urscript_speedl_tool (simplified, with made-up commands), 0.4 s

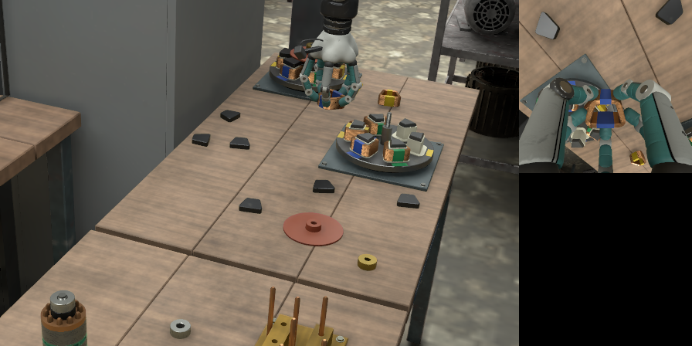R 198 705 1682, 0 100 1, 28 -1 96, 49, tips 0 -30 146, 29 -8 146, 21 26 145, -20 28 146, -32 -11 145. Base. Camera 1707, 3 47 88, 100 -6 0

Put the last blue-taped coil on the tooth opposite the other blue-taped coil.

speedl(in_tool([-0.173, 0.093, -0.036, -0.01, 0.00, -0.04]), a=5)
rq_move(200)
set_thumb([0.000, 0.000, 0.000])
set_index([0.000, 0.000, 0.000])
set_middle([-0.003, 0.003, 0.003])
set_ring([0.002, -0.001, 0.000])
set_little([0.000, 0.003, 0.002])
set_base([0.000, 0.000, 0.000])
